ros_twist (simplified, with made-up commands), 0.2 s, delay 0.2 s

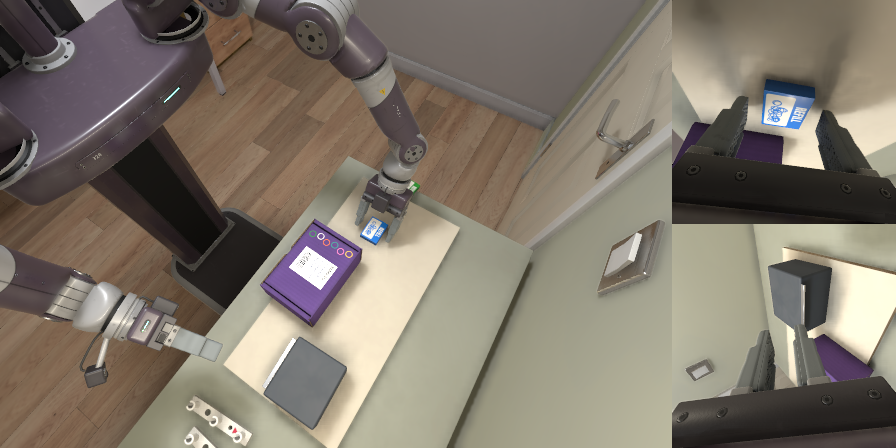R 458 -231 185, 81 21 -54, -53 -13 -84, 24. L 543 177 36, 1 -45 -89, 100 1 0, 74. Base. Camera 681 -163 777, -27 36 -89, 83 55 -3

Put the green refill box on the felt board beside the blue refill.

right_twist: {linear: {x: 0.000, y: 0.000, z: 0.000}, angular: {x: 0.00, y: 0.00, z: 0.00}}
right_gripper: {position: 0.024}
left_twist: {linear: {x: -0.004, y: 0.087, z: 0.051}, angular: {x: -0.17, y: 0.04, z: 0.71}}
left_gripper: {position: 0.074}
cmd_vel: {linear: {x: 0.000, y: 0.000}, angular: {z: 0.00}}
